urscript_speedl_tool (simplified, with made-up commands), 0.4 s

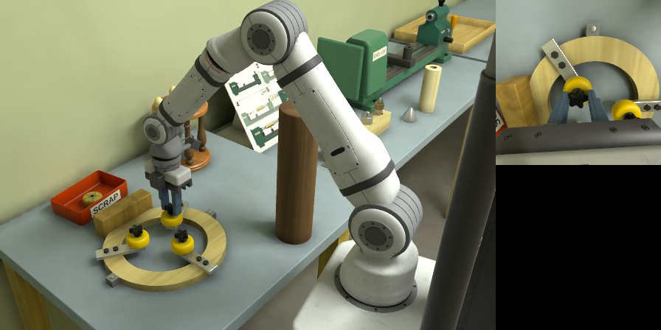R -190 758 1050, 0 100 0, 79 0 -61, 30. Base. Camera 837, 0 52 85, 100 0 0

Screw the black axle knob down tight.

speedl(in_tool([-0.002, -0.002, 0.000, 0.00, 0.00, 2.10]), a=5)
rq_move(253)
set_base([0.000, 0.000, 0.000])
